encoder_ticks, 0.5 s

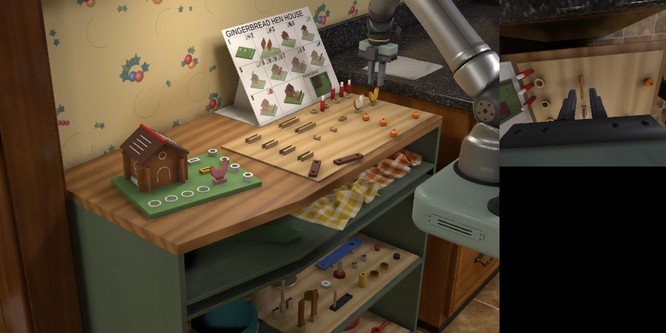R joints 13 48 -33 78 28 62 39, 557 -335 88, 0 0 -100, -100 0 0, 22. Torso joints 533. Base. Camera -483 1436 748, 60 -68 -43, -75 -66 -1
2197,2597,1671,2936,2363,2751,2495,22,533,0,0,2048

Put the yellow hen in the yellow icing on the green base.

2200,2614,1678,2934,2369,2735,2495,22,533,0,0,2048
